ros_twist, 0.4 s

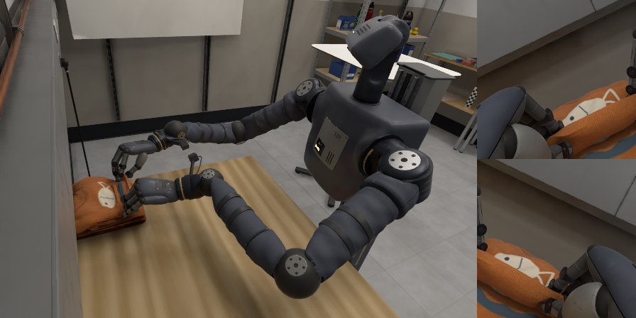R 706 -116 72, 50 43 -75, 75 22 62, 0, tips 19 38 124, 22 55 127, 2 49 125, -12 47 122, -27 49 109. L 679 4 73, 64 -17 -75, -77 -12 -63, 1, tips 19 -35 124, 22 -54 127, 3 -48 126, -12 -47 121, -32 -67 113. Base. Camera 617 632 637, -28 -78 -55, -96 27 11

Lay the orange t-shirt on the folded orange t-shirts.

right_twist: {linear: {x: -0.024, y: -0.004, z: -0.011}, angular: {x: -0.03, y: 0.14, z: -0.01}}
right_gripper: {position: 0.000}
right_thumb: {thumb_x: 0.000, thumb_y: 0.000, thumb_z: 0.000}
right_index: {index_x: 0.000, index_y: 0.000, index_z: 0.000}
right_middle: {middle_x: 0.000, middle_y: 0.000, middle_z: 0.000}
right_ring: {ring_x: 0.000, ring_y: 0.000, ring_z: 0.000}
right_little: {little_x: 0.000, little_y: 0.000, little_z: 0.000}
left_twist: {linear: {x: -0.024, y: -0.004, z: -0.012}, angular: {x: -0.02, y: 0.14, z: 0.00}}
left_gripper: {position: 0.000}
left_thumb: {thumb_x: 0.000, thumb_y: 0.000, thumb_z: 0.000}
left_index: {index_x: 0.000, index_y: 0.000, index_z: 0.000}
left_middle: {middle_x: 0.000, middle_y: 0.000, middle_z: 0.000}
left_ring: {ring_x: 0.000, ring_y: 0.000, ring_z: 0.000}
left_little: {little_x: 0.000, little_y: 0.000, little_z: 0.000}
cmd_vel: {linear: {x: 0.000, y: 0.000}, angular: {z: 0.000}}
